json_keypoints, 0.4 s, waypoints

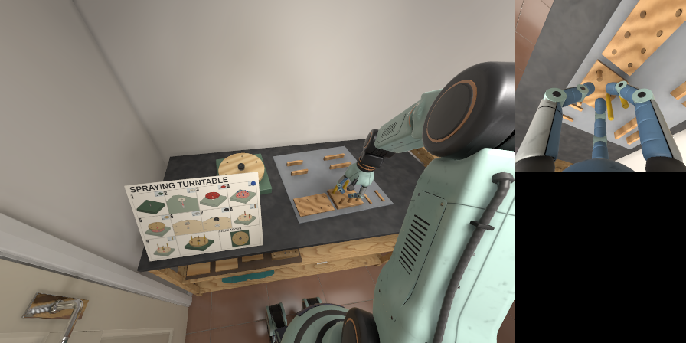R 403 -228 113, 1 0 -100, 98 18 1, 20, tips 0 -18 147, 15 9 147, -15 9 146. Base. Camera 51 199 692, 66 -10 -74, -14 -99 0
{"arm": {"points": [401.9, -227.9, 233.2, 383.0, -231.6, 113.1, 422.4, -224.6, 113.3], "thumb": [0.0, -18.2, 146.6], "index": [15.4, 9.1, 146.5], "middle": [-15.3, 8.9, 146.4]}, "base": [0.0, 0.0, 0.000]}

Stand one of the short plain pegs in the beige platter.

{"arm": {"points": [401.1, -227.5, 228.5, 382.3, -231.6, 108.4, 421.9, -224.6, 108.6], "thumb": [0.0, -17.7, 147.1], "index": [15.9, 8.6, 146.7], "middle": [-15.2, 9.0, 147.0]}, "base": [0.0, -0.1, 0.000]}
